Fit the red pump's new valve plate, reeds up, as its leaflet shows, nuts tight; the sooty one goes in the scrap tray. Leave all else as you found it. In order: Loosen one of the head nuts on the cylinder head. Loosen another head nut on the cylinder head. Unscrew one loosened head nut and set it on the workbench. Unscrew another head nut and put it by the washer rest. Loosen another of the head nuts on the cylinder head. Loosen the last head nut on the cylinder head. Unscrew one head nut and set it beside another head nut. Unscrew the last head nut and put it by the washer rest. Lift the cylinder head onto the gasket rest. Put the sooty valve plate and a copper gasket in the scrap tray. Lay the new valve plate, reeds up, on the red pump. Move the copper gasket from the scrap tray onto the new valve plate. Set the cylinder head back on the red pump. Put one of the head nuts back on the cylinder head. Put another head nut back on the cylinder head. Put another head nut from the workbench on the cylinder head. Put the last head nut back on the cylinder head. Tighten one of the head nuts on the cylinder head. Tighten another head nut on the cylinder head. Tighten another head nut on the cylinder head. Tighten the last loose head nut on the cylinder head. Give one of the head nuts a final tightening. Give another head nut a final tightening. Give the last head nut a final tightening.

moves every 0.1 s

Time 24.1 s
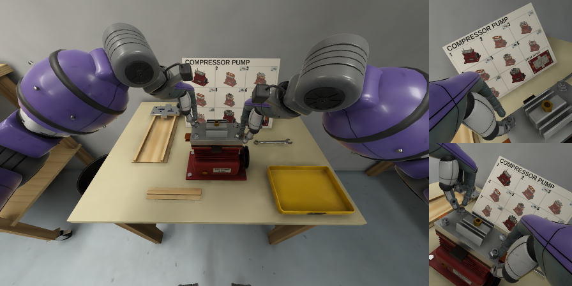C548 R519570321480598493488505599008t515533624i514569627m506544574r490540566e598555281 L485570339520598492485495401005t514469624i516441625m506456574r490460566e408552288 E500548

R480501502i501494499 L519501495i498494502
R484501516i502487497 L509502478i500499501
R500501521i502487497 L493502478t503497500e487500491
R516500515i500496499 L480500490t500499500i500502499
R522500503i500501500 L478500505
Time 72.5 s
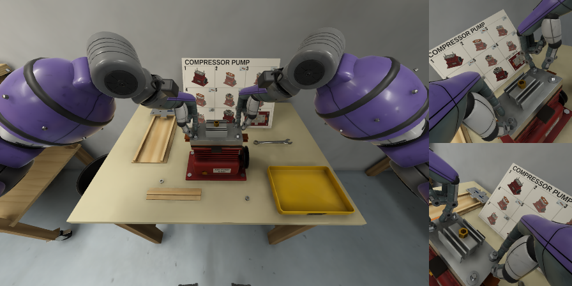C548 R519571334482598489467505594006t514534624i515566627m506543574r490540566e596555283 L485571328518598488465495406005t511469624i516441625m506457575r490460566e403552284 E500548

R481500499500503501500t501500500 L517499488500496500500i499500500
R482502515499505501500i502490498 L505500475500494500500i499498500
R498501521500506500500i501492498 L490500480501494500500t511493500
R514500515i500498499 L479500495t503497500i500498500
R520500500500504500500t497504499i499501500 L481501512499496500500t500499500i500504499
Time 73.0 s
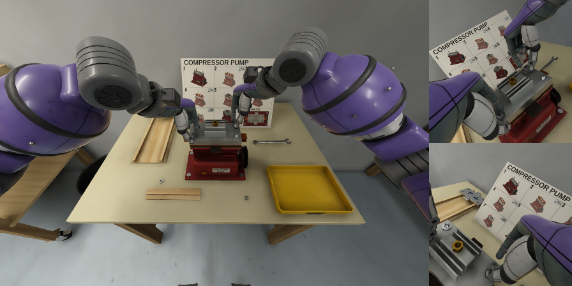C548 R517571340481598490474505596011t520525626i516559625m506543574r490540566e591555287 L483571322519598490472496404008t516466624i516429627m506457575r490460566e401552283 E500548

R515499484500507500500t493509498e518497487 L490502524499492501500i500511498
R499499478500506500500t497507499i500501501 L509500519499493500500t499501500i500509498
R486500485t499502500 L521499506i500502500
R481501501499502500500t500499500 L517500489500497500500i500499500
R483502517499505500500i501491498 L507500476501494500500t509497500
